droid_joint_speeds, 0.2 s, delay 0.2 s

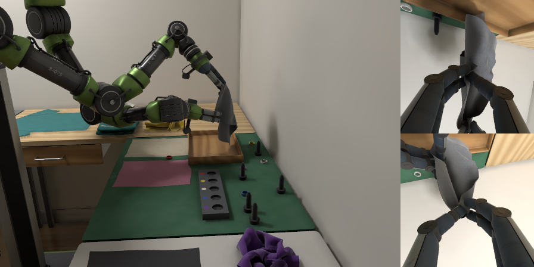R joints -34 45 84 -43 -105 -64, 719 94 267, 64 26 -72, -12 96 24, 0, tips 0 -9 146, 12 4 147, -12 4 146. L joints -34 28 75 -78 -104 -22, 702 68 151, 85 41 -32, -44 90 0, 0, tips 0 5 146, 12 -3 147, -12 -3 147. Torso joints 554. Base. Camera 589 -1149 509, 4 94 -33, 100 -5 -2

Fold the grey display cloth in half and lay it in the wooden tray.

[0.05, -0.06, 0.11, 0.28, -0.13, 0.58, 1.00, 0.000, 0.000, 0.000, 0.000, 0.000, 0.000, 0.000, 0.000, 0.000, 0.01, -0.14, 0.22, 0.02, 0.13, -0.12, 1.00, 0.000, 0.000, 0.000, 0.000, 0.000, 0.000, 0.000, 0.000, 0.000, 0.000, 0.000, 0.000, 0.00]
